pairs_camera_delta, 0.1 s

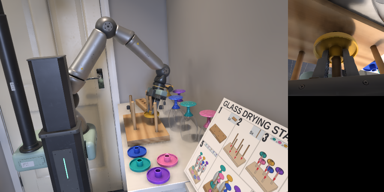R 42 81 1109, -27 96 1, 63 18 -76, 24. Base. Camera 489, -8 -96 -28

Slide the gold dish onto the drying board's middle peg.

position x=+2 y=+29 z=+9 rotation rx=+0.1 ry=+0.1 rz=-0.4 grip=-24
